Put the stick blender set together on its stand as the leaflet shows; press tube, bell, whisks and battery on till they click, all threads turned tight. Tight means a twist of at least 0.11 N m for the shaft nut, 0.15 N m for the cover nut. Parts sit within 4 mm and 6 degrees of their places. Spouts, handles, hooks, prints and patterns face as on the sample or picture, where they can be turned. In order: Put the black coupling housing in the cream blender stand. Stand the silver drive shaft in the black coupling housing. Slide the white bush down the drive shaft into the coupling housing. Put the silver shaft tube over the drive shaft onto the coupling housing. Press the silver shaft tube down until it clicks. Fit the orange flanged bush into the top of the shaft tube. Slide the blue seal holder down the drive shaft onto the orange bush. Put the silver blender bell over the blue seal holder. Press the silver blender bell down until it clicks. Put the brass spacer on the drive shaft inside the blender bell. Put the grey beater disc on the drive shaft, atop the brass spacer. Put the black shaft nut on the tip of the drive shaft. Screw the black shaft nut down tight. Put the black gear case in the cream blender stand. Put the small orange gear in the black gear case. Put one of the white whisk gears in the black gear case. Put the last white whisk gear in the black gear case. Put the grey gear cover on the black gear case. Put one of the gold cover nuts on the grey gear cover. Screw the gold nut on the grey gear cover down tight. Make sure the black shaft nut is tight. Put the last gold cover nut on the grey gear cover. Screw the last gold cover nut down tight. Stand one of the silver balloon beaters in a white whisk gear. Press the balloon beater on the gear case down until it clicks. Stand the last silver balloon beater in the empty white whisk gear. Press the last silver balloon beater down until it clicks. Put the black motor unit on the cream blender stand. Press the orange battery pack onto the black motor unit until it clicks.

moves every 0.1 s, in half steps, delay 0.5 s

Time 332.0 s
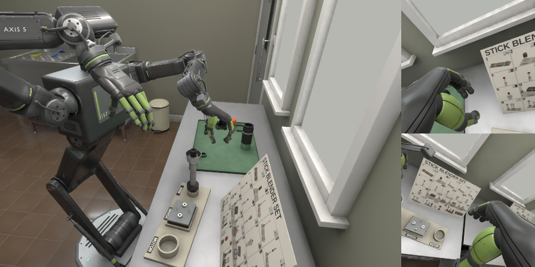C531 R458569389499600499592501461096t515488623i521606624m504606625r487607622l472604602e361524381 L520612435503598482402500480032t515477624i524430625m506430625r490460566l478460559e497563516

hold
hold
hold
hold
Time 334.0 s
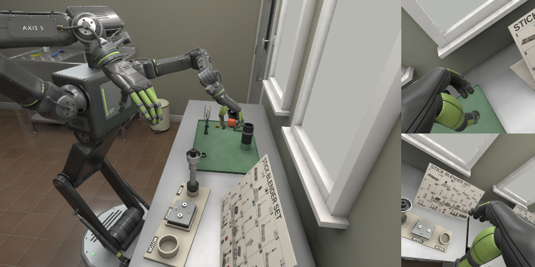C531 R460570393499600500592501461096t515488623i521606624m504606625r487607622l472604602e362524384 L533621471496599486402500522032t515477624i524430625m506430625r490460566l478460559e497572563

L506540596503532497500
L502542595503532497500
L499544595504532499500
L495544596503534497500
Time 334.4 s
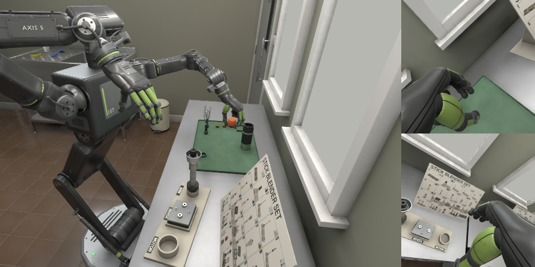C531 R460570393499600500592501461096t515488623i521606624m504606625r487607622l472604602e362524384 L538630493494599490411500546032t515477624i524430625m506430625r490460566l478460559e487579582

L493544595503534497500
L489544593504532496500
L485544592504532496500
L483544593503532497500
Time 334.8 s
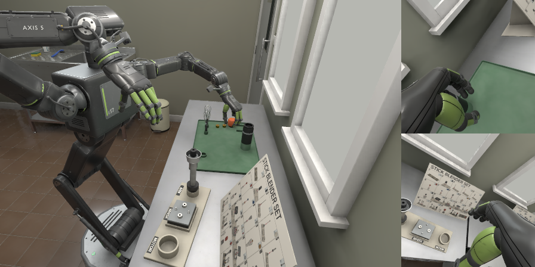C531 R460569393499600500592501461096t515488623i521606624m504606625r487607622l472604602e362524384 L539639514494600493425500566032t515477624i524430625m506430625r490460566l478460559e476583594

L482544592501534496500
L479544592501534496500
L478542591503532497500
L478540588503532497500
